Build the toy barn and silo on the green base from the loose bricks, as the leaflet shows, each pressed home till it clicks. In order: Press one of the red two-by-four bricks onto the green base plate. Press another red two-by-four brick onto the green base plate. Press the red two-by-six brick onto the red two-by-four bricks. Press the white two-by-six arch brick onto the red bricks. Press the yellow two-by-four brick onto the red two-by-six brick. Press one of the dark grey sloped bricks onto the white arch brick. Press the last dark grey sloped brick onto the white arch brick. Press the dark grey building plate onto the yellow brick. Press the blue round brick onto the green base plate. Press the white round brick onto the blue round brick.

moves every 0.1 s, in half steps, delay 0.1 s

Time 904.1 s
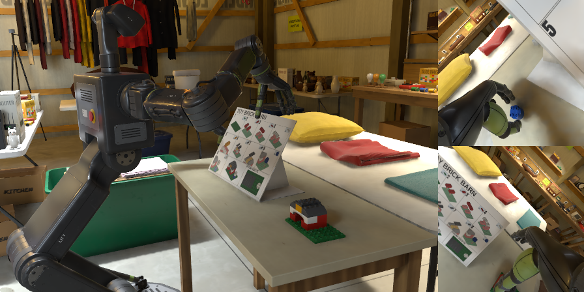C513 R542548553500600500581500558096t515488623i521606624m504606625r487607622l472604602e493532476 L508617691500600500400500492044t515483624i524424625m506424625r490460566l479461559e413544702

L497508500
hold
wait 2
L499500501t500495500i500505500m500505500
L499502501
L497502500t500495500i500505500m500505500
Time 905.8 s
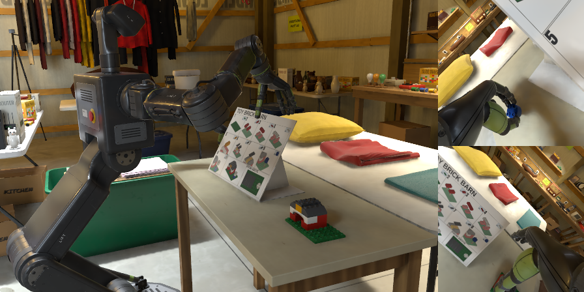C513 R542548553500600500581500558096t515488623i521606624m504606625r487607622l472604602e493531476 L508612691500600500400500492024t515474624i524436625m506434625r490460564l479461557e412542703

L519400510500486500500r500500497l500500498e510456498
L536394518500476500500r500500497l500500498e528450488
L549404524499468501500r500500497l500500498e543452478
L564418534500458500500
L572436538500450500500r500499497l500499498
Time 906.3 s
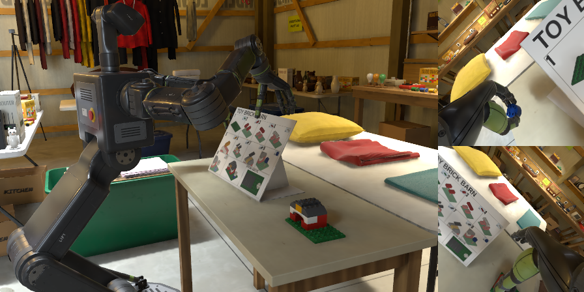C513 R542548553500600500581500558096t515488623i521606624m504606625r487607622l472604602e493531476 L516586695500600499403500474024t515473624i524436625m506434625r490460560l479461554e417529701

L566456533500456500500t502474491i498513496m500513495
L549480524501466499500t503471489i498514495m499515494
L524494515501480499500t503468488i498516495m499516493r499499499l500499499
L504498507
Lt502476492i498512496m500513495r500499499l500499499
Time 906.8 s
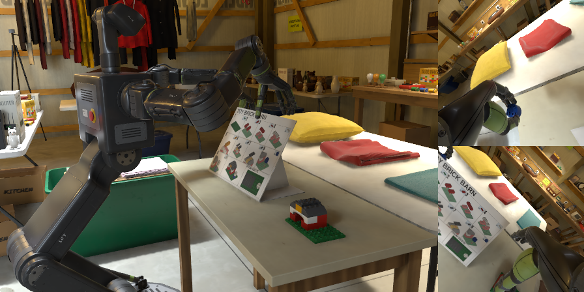C513 R543548553500600500581500558096t515488623i521606624m504606625r487607622l472604602e493532476 L531577702500600499418500443023t515473624i524436625m505434625r490459557l478460552e433525690

Lt502478493i497510496m500512495r500498499l500499499
hold
Li498510497
B500500498
B501500493
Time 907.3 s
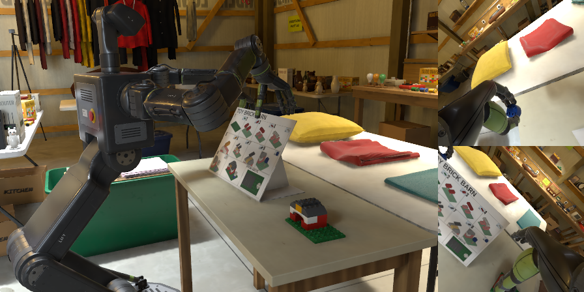C513 R542548553500600500581500558096t515488623i521606624m504606625r487607622l472604602e493532476 L531577702500600500418500443023t515473624i524436625m505434625r490457556l478458551e434525689

B501500485
B502500477
B503500470
B503501462
B503501455
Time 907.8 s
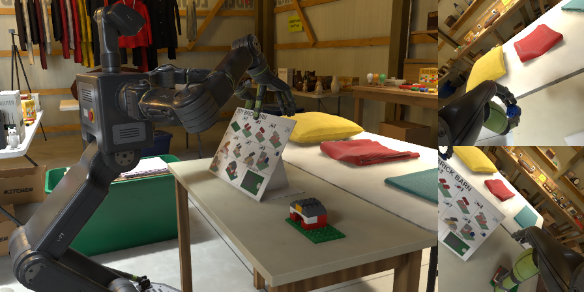C513 R541548545500600500585500553096t515488623i521606624m504606625r487607622l472604602e487532471 L540577694500600500414500448023t515473624i524436625m505434625r490457556l478458551e442525688

B504501449
B505501443
B506501437
B506500432
B506500428
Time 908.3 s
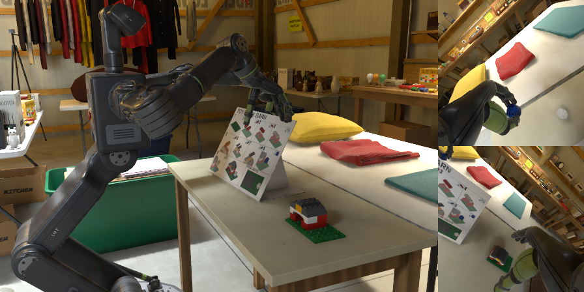C513 R533548520500600500594500535096t515488623i521606624m504606625r487607622l472604602e465532459 L562577667500600500406500467023t515473624i524436625m505434625r490457556l478458551e465525680

B506501424
B506501422
B507501421
B507501418
B507501417
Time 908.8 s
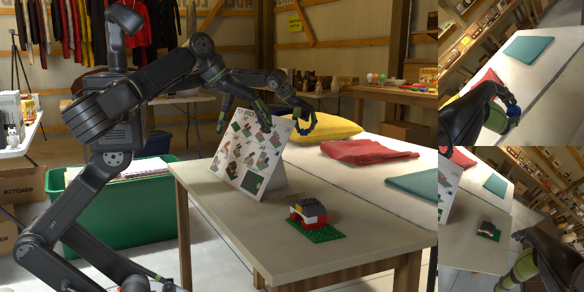C513 R514548489500600500600500506096t515488623i521606624m504606625r487607622l472604602e431532449 L583577621500600500400500495023t515473624i524436625m505434625r490457556l478458551e494525662

B507501418
B507501419
B507501419
B506501423
B506501426
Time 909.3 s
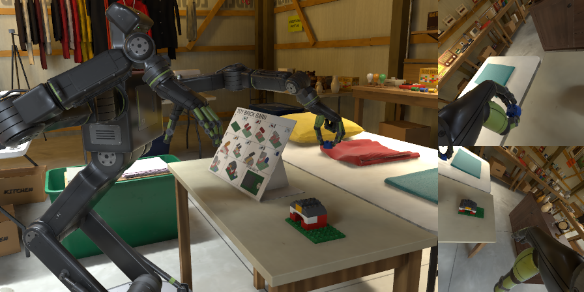C513 R483548462500600500597500475096t515488623i521606624m504606625r487607622l472604602e393532450 L591577566500600500404500526023t515473624i524436625m505434625r490457556l478458551e518525633

B506501430
B506501434
B505500439
B504500445
B504501451
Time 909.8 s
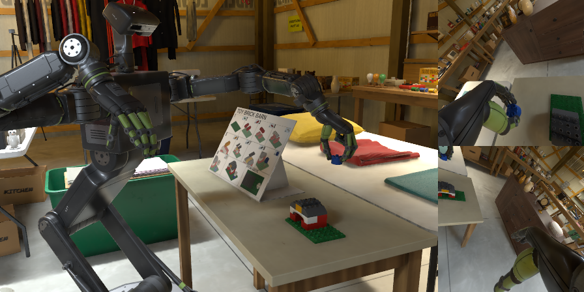C513 R453548448500600500587500451096t515488623i521606624m504606625r487607622l472604602e362532461 L584577521500600500414500550023t515473624i524436625m505434625r490457556l478458551e531525604

B504501458
B503500465
B502500472
B502501479
B501500487
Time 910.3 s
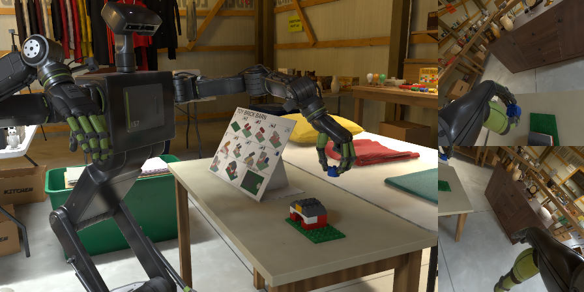C513 R434548444500600500579500438096t515488623i521606624m504606625r487607622l472604602e346532470 L574577496500600500422500563023t515473624i524436625m505434625r490457556l478458551e535525586

Lt502478493i497511496m501512495
hold
hold
hold
L497528506
